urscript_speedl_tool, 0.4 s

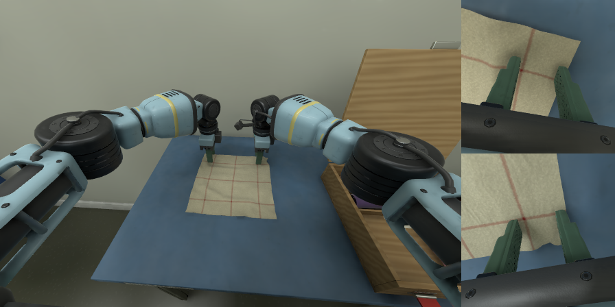R 110 421 446, 1 100 0, 8 0 100, 39. L -79 425 461, -1 100 -1, 8 1 100, 39. Base. Head 5 42. Camera 450, 0 67 74, 100 0 0

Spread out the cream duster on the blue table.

speedl(in_tool([-0.004, -0.002, 0.033, 0.00, 0.00, 0.00]), a=5) # right
rq_move(166) # right
speedl(in_tool([-0.001, 0.000, 0.027, 0.00, 0.00, 0.00]), a=5) # left
rq_move(165) # left
set_base([0.000, 0.000, 0.000])
set_head([0.00, 0.00])
